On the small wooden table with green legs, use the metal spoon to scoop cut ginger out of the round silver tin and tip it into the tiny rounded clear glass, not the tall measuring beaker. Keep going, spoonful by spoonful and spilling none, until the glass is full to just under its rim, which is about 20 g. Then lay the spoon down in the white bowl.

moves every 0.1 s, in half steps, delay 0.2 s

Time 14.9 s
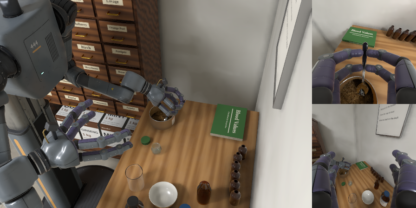C543 R455644390574507566567495426152t522413676i522587676m478587676r478413676e350712398 L514741506583555490490497401005t522513656i522489656m478488656r478512656e365716563

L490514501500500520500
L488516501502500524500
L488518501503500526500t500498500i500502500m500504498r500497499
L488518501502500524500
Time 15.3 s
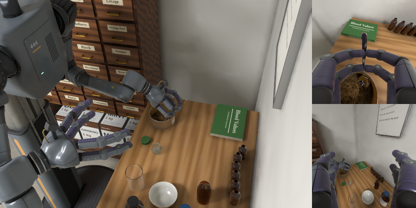C543 R455644390574507566567495426152t522413676i522587676m478587676r478413676e350712398 L511746507576564490491496401000t522511654i522493653m478490655r478510654e366716563

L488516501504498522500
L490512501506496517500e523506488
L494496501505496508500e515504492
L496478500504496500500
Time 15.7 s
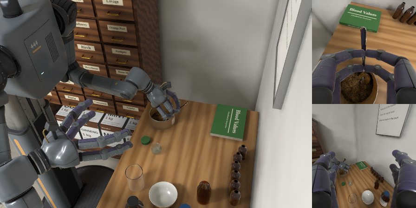C543 R455644390574507566567495426152t522413676i522587676m478587676r478413676e350712398 L508750507565576493492497400000t522510655i522494653m478491655r478510655e371718561

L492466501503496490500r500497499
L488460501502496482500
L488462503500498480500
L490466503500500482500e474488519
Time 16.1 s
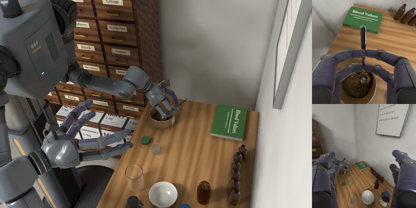C543 R456644390574507566567495426152t522413676i522587676m478587676r478413676e350712398 L507746507566575496495500400000t522510655i522494653m478491655r478510655e371718560

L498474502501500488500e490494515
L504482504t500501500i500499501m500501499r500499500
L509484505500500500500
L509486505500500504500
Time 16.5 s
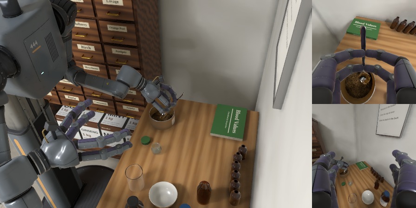C543 R455644390574507567567495426152t522413676i522587676m478587676r478413676e350712398 L505738508575566497496501400000t522510655i522493654m478491655r478509655e366716563

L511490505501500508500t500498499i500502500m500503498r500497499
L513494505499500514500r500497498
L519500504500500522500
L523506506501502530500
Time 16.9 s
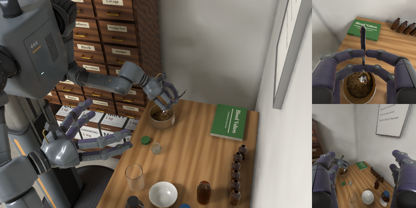C543 R455644390574507566567495426152t522413676i522587676m478587676r478413676e350712398 L507735509573568498496501400000t522511655i522493654m478491655r478509655e369717562

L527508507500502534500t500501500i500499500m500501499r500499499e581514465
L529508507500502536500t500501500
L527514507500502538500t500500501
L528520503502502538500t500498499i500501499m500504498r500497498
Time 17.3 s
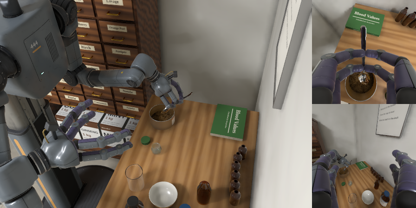C543 R455644390574507566567495426152t522413676i522587676m478587676r478413676e350712398 L512737510555583497495500400000t522511655i522494654m478490655r478509655e382720555

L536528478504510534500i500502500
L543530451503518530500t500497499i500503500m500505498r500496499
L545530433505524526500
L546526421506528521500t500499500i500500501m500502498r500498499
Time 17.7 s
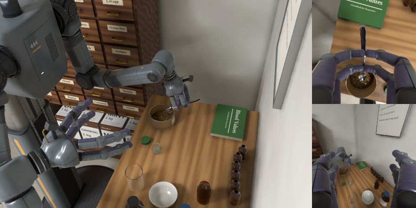C543 R455644390574507566567495426152t522413676i522587676m478587676r478413676e350712398 L518743508531595496489499401000t522510655i522494654m478491655r478509655e402721546

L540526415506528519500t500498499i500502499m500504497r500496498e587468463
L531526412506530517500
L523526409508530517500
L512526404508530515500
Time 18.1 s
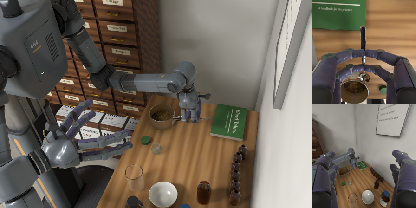C543 R456644390574507566567495426152t522413676i522587676m478587676r478413676e350712398 L526749492515599496471501404000t522510655i522494654m478490656r478509655e422715537

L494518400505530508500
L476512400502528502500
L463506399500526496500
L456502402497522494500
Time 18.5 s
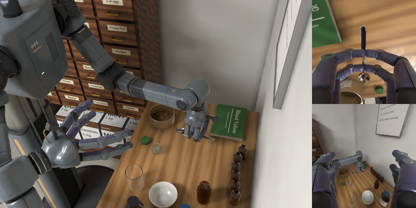C543 R456644390574507566567495426152t522413676i522587676m478587676r478413676e350712398 L528755469503600501448502415000t522510655i522494654m478490656r478509655e435706526

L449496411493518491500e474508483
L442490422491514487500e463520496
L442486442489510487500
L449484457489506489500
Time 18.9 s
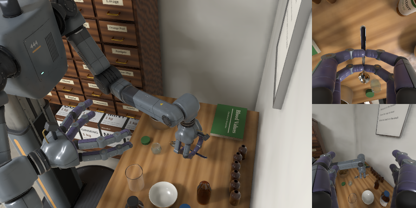C543 R455644390574507566567495426152t522413676i522587676m478587676r478413676e350712398 L518755448508600498435504424000t522510655i522494654m478490656r478509655e432705518

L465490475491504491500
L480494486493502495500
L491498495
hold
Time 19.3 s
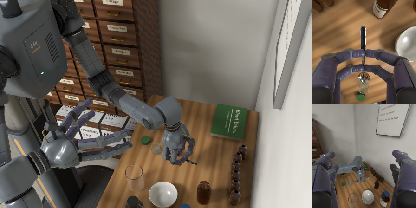C543 R455644390574507567567495426152t522413676i522587676m478587676r478413676e350712398 L508752439516598490432504427000t522510655i522494654m478490656r478509655e423710519

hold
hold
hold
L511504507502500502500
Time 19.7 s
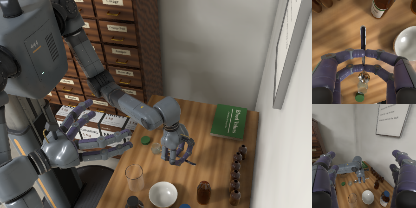C543 R456644390574507566567495426152t522413676i522587676m478587676r478413676e350712398 L508752439516598489432503427000t522510655i522494654m478490656r478509655e422711519

L526512513507498505500
L542524522513496511500
L555534526518496516500
L553544525520496518500
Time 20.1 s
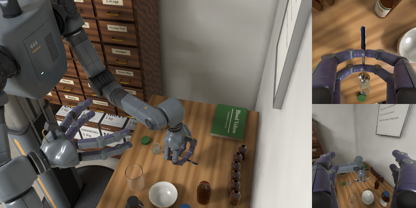C543 R455644390574507566567495426152t522413676i522587676m478587676r478413676e350712398 L511754441514599493432504426000t522510655i522494654m478490656r478509655e425709519

L540548518520496518500
L519548510516498516500
L504542504511500511500
L498532502507500507500
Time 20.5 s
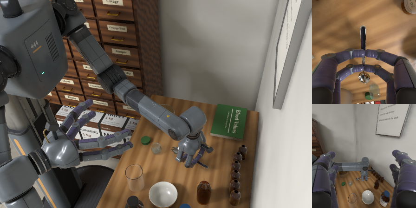C543 R456644390574507566567495426152t522413676i522587676m478587676r478413676e350712398 L520763446501600507434506425000t522510655i522494654m478490656r478509655e438698511

L500520500502500504500
hold
L500502502500500500500
hold
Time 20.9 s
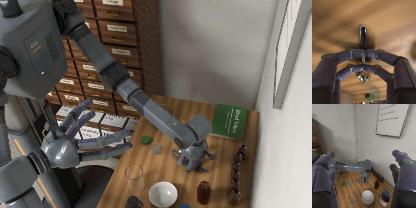C543 R455644390574507566567495426152t522413676i522587676m478587676r478413676e350712398 L521770446494599513434505425000t522510655i522494654m478490656r478509655e442691505

hold
hold
Lt500499499i500501499r500497498
Lt500503500i500496501m500498499r500502499
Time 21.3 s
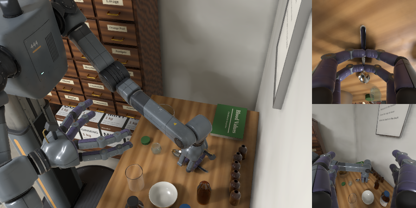C543 R455644390574507566567495426152t522413676i522587676m478587676r478413676e350712398 L521770447494599513434506425000t522510655i522494654m478490656r478509655e442691505

Lt500509501i500488502m500491500r500509500
Lt500511501i500485502m500488500r500512500
Li500486501m500489500r500511501
Li500489501m500492500
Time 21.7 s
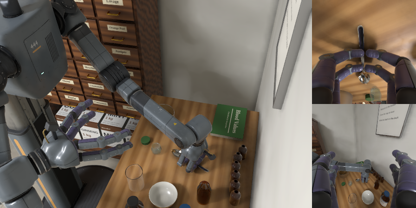C543 R455644390574507566567495426152t522413676i522587676m478587676r478413676e350712398 L521770447494599513434506425008t522515656i522488655m478486656r478513655e442691506

Li500492501m500495499
hold
Lm500499499
Li500499501m500501499
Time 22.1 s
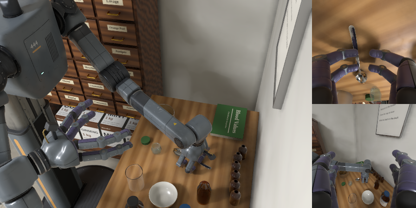C543 R455644390574507566567495426152t522413676i522587676m478587676r478413676e350712398 L521770447494599513434506425026t522521656i522476655m478475656r478522656e442691506

Li500500502m500502499
Li500501502m500503499
L500496500m500504499
L502492498i500501502m500504499
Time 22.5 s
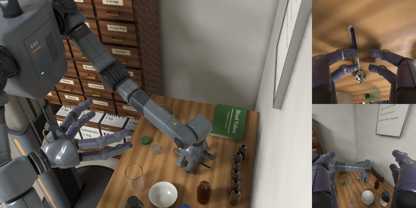C543 R455644390574507566567495426152t522413676i522587676m478587676r478413676e350712398 L521770447494599513434506425027t522521656i522475655m478475656r478522656e442691506

L508490495498498500500i500501501m500504499
L513488491496498500500i500502499m500501500
L519490486494498501500
L524492481494496499500
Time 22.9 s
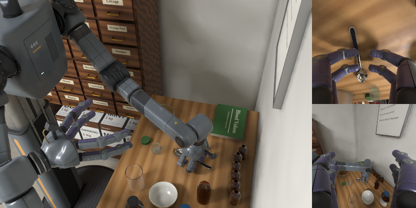C543 R455644390574507566567495426152t522413676i522587676m478587676r478413676e350712398 L522769446494599512434505425025t522521656i522477657m478479655r478522656e443691505

L524496481494496499500
L522496482492496499500
L519498488
L510500495
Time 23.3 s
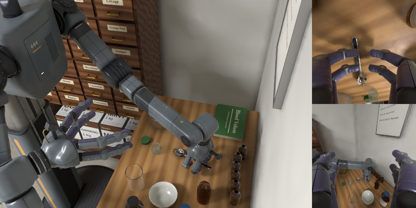C543 R455644390574507566567495426152t522413676i522587676m478587676r478413676e350712398 L526767442494599508436502423024t522521656i522478656m478479655r478522656e446684502

L502500498498500498500
hold
L500500502
L502498504500498500500
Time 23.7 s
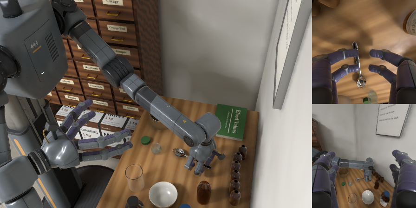C543 R455644390574507566567495426152t522413676i522587676m478587676r478413676e350712398 L528767440494600505437500422024t522521656i522478656m478479655r478522656e448681500

L505500508500496500500
L509502511500494500500
L512504515500490500500
L514504517500490500500
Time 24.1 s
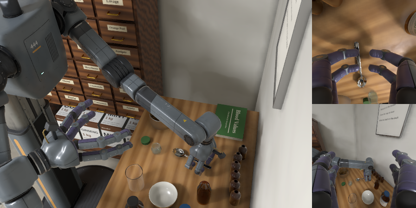C543 R455644390574507566567495426152t522413676i522587676m478587676r478413676e350712398 L529767441494600505438500421024t522521656i522478656m478479655r478522656e448682501

L512508515500490500500
L507512511500492500500
L505516506500496500500
L502516502
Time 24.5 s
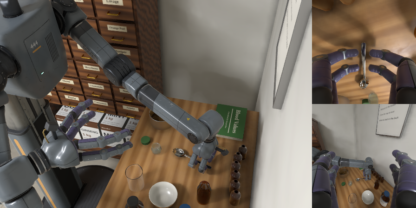C543 R455644390574507566567495426152t522413676i522587676m478587676r478413676e350712398 L532769445493600504445500417024t522521656i522478656m478479655r478522656e449680501

L500512500
hold
L500502500
hold
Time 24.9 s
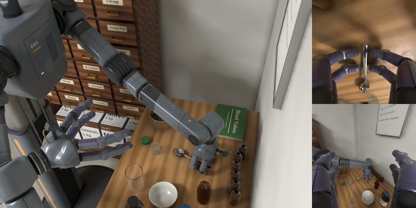C543 R455644390574507566567495426152t522413676i522587676m478587676r478413676e350712398 L532772445493600504446500416024t522521656i522478656m478479655r478522656e450678500

hold
L498502500
hold
L498502500
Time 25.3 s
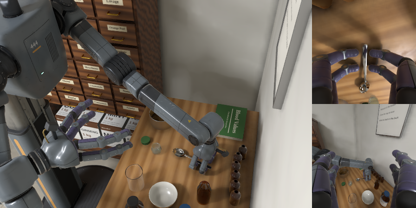C543 R455644390574507566567495426152t522413676i522587676m478587676r478413676e350712398 L532772445494600504445500416024t522521656i522478656m478479655r478522656e450678500

Lt500501500i500501500
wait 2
Lt500496500i500505500m500504500r500495500
hold
Lt500496500
Lt500497500i500504500m500504500r500495500
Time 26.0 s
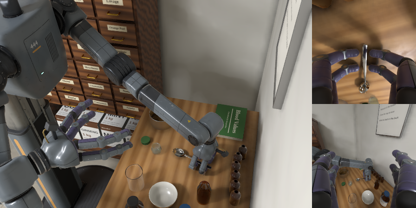C543 R455644390574507566567495426152t522413676i522587676m478587676r478413676e350712398 L532772445494600504446500416024t522521656i522479656m478479655r478522656e450678500

Lt500497501i500504501m500504501r500495501
Li500504501m500504501
Lt500497501i500504501m500505501r500495500
L500502500t500496500i500505500m500505500r500494499
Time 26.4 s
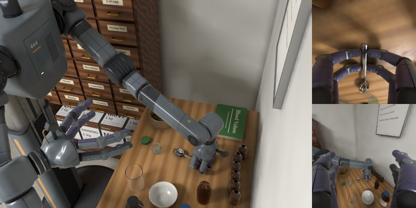C543 R455644390574507566567495426152t522413676i522587676m478587676r478413676e350712398 L532772445494600504445500416012t522516655i522485655m478484656r478515656e450678500

Lt500496500i500505500m500506500
Lt500501500i500501499m500502499r500498499
Lt500499498i500504497m500504497r500496497
Li500506496m500505496r500494496
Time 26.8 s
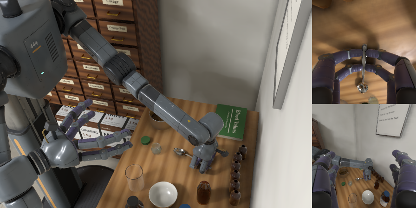C543 R455644390574507566567495426152t522413676i522587676m478587676r478413676e350712398 L532772445494600504446500416006t522513656i522488657m478488657r478511657e450678500

Li500505497
Lt500498499r500495497
L500498500m500504498
L500492500
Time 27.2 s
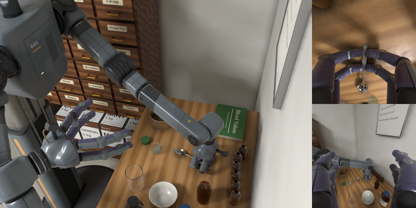C543 R455644390574507566567495426152t522413676i522587676m478587676r478413676e350712398 L532772445494600504446500416006t522513655i522488656m478489656r478511656e450678500

L500488502
L500484502
L500480500
L500476500
